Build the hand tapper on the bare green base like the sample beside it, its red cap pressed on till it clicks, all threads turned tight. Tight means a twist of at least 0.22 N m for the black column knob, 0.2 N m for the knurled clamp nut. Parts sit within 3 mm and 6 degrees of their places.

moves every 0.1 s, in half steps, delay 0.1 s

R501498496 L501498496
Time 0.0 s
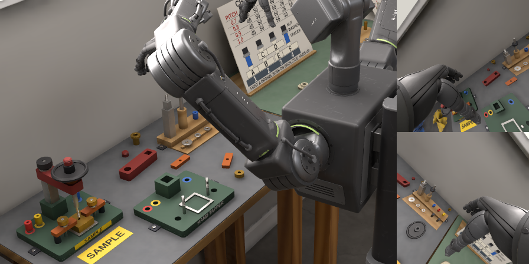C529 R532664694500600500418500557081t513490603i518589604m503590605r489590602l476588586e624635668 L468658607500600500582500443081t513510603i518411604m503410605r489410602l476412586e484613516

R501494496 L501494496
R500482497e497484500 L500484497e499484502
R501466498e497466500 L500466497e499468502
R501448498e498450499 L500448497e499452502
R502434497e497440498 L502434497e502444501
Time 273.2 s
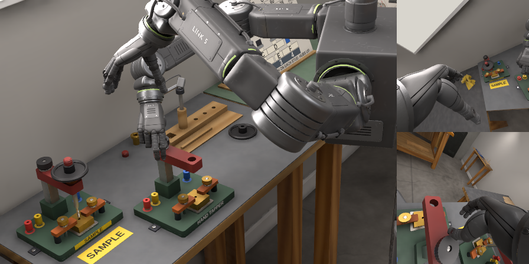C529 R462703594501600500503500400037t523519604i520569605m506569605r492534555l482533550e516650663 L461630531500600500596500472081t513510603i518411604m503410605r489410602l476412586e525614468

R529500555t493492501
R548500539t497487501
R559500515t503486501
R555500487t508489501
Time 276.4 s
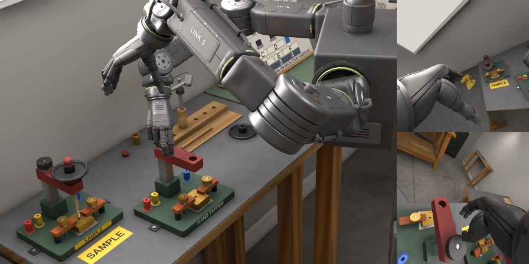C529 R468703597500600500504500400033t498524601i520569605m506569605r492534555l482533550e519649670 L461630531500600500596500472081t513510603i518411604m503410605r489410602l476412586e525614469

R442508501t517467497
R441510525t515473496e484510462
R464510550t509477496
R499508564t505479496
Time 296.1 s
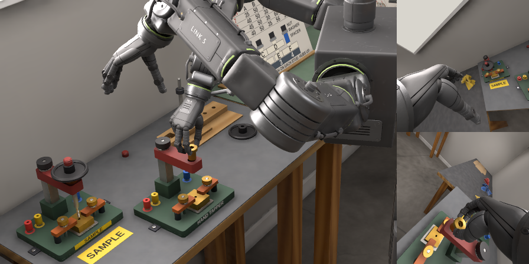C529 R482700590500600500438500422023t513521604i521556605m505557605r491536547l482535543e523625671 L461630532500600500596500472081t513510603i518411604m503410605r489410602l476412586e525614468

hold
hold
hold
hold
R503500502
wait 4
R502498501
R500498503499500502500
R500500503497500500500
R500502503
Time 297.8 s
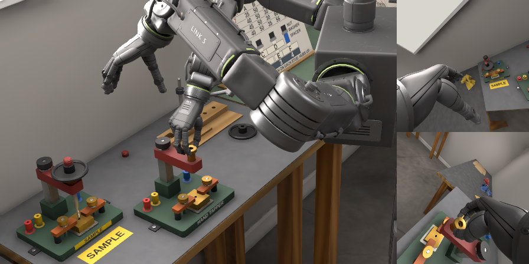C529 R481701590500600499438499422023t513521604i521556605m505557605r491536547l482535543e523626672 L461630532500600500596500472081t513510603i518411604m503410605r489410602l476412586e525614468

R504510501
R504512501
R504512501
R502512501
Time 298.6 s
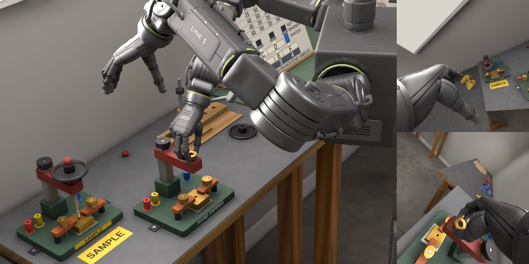C529 R481705590500600499438499422023t513521604i521556605m505557605r491536547l482535543e522629672 L461630532500600500596500472081t513510603i518411604m503410605r489410602l476412586e525614468

R504508501
hold
R502502501
hold
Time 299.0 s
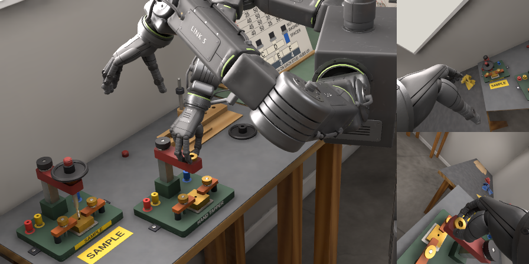C529 R481706590500600499438499422023t513521604i521556605m505557605r491536547l482535543e522630672 L461630532500600500596500472081t513510603i518411604m503410605r489410602l476412586e525614468

hold
R505500504
R506500505
R507500508
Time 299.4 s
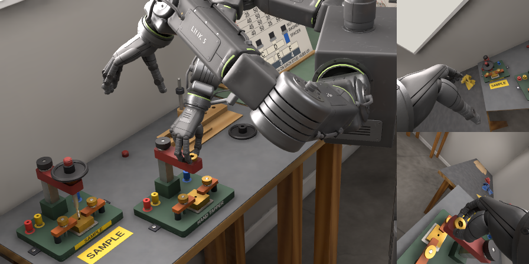C529 R482706590500600499438499422023t513521604i521556605m505557605r491536547l482535543e522630672 L461630532500600500596500472081t513510603i518411604m503410605r489410602l476412586e525614468

Rt503517495i497489497m500493497
R506500505
R505500504
hold
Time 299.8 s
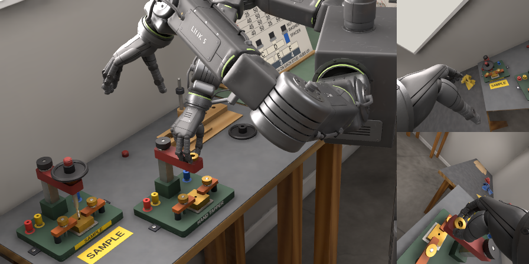C529 R482706591500600499438499422023t514521604i519557605m505557604r491536547l482535543e522631672 L461630532500600500596500472081t513510603i518411604m503410605r489410602l476412586e524614468

hold
Rt501509498i499494499m500497499
Rt499500500i500499500m500499500
Rt500499500i500501500m500501500
Rt500498500i500502500m500501500
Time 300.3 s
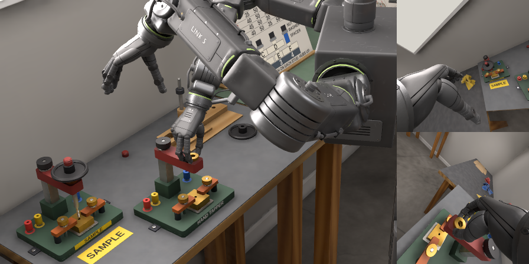C529 R482706591500600498438499422024t514521604i520557606m505558605r491536547l482535543e523631672 L461630532500600500596500472081t513510603i518411604m503410605r489410602l476412586e524614468

Rt500498500i500502500m500502500
Rt500497500i500502500m500502500
Rt500495500i500506500m500506500r500499503l500500502
Rt499496500i500506500m500507500l500499503
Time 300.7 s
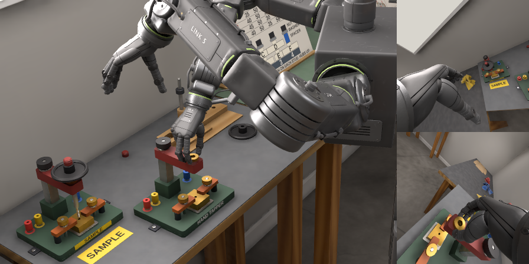C529 R482707591500600499438499422030t514518604i520560606m505560605r491536547l482535543e523631672 L461630532500600500596500472081t513510603i518411604m503410605r489410602l476412586e524614468

Rr500499506l501498505
Ri500501500m500501500r500499504l500499503
R503486510i500499500r500500503l500500503
R501460521m500498500r500500502l500500502
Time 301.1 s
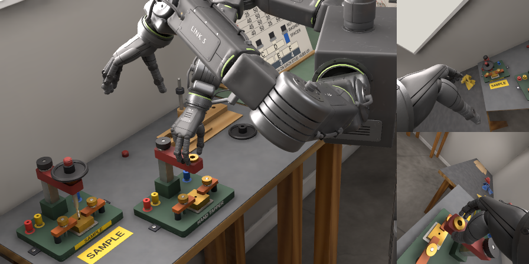C529 R482707591500600499438499422039t513514604i520566606m505566605r491534552l482533547e523631672 L461630532500600500596500472081t513510603i518411604m503410605r489410602l476412586e524614468

R498442552
R496438588e557452554
R493450621r500500501l501500501
R493466641
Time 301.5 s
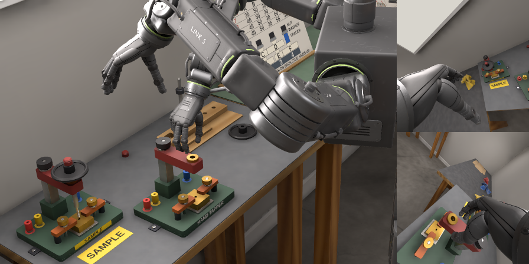C529 R481700597500600499437499422038t513514604i520565606m505565605r491534554l482533549e527625677 L461630532500600500596500472081t513510603i518411604m503410605r489410602l476412586e525614468

R492476650
R489484653503498500500r500499501
R489488653e582538570
R489488653e579536561
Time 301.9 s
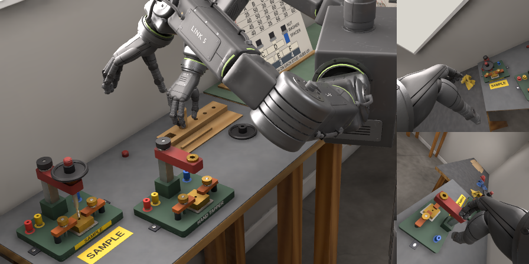C529 R480695620500600499438499422038t513514604i520565606m505564605r492534555l482533550e541627691 L461630532500600500596500472081t513510603i518411604m503410605r489410602l476412586e525614468

R492490652e572536550
R492488652e562536540
R491490654e554532531
R489490653e545530524
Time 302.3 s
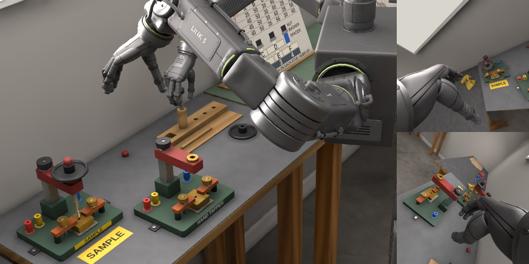C529 R478693644500600499438499421038t513514604i520565606m505564605r492533556l482533550e553632700 L461630532500600500596500472081t513510603i518411604m503410605r489410602l476412586e525614468

R489488653e532526517
R490488651e522520511
R490490646e511516506
R491498637503498500500e497514500
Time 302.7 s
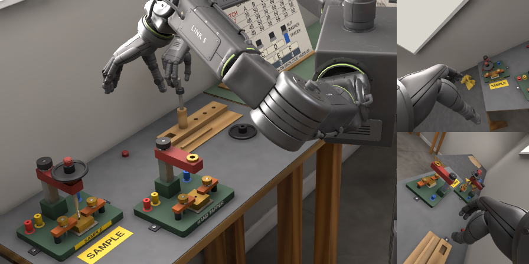C529 R476692668500600499438499421038t513514604i520565606m505564605r492533556l482533550e560637703 L461630532500600500596500472081t513510603i518411604m503410605r489410602l476412586e525614468

R492508612e490516497
R495518579e485516496
R496522548e488514496
R500522523e492506497
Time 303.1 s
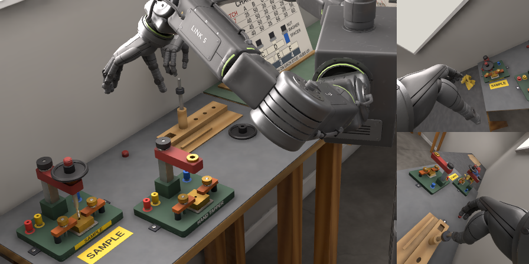C529 R474692687500600499439499421038t513514604i520565606m505564605r492533556l482533550e560639704 L461630532500600500596500472081t513510603i518411604m503410605r489410602l476412586e525614468

R501516508e494506498
R502512501e494504498
hold
R501504498
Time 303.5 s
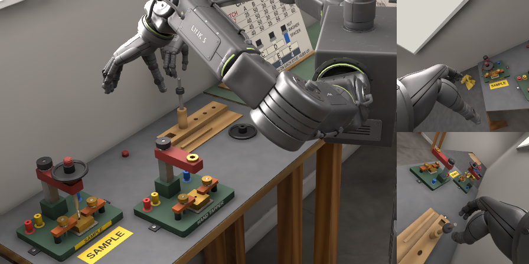C529 R474696690500600500439500421038t513514604i520565606m505564605r492533556l482533550e559641703 L461630532500600500596500472081t513510603i518411604m503410605r489410602l476412586e525614468

hold
hold
hold
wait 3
R502498497
